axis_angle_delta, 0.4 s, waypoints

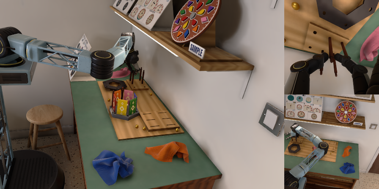R 816 258 128, 29 23 -93, -44 90 9, 14, tips 0 -20 176, 30 124 157, 0 17 178, -30 125 157. Base. Camera 356 -1284 748, 30 84 -45, 95 -28 12

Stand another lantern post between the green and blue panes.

position: 0.0 0.1 -0.2; rotation: 0.05 0.06 1.00 0.5; gripper: 0.0; thumb: 0.0 0.4 -0.1; index: 0.0 0.0 0.0; middle: 0.0 -0.7 -0.2; ring: 0.0 -0.1 0.0
base: 0.0 0.0 0.0
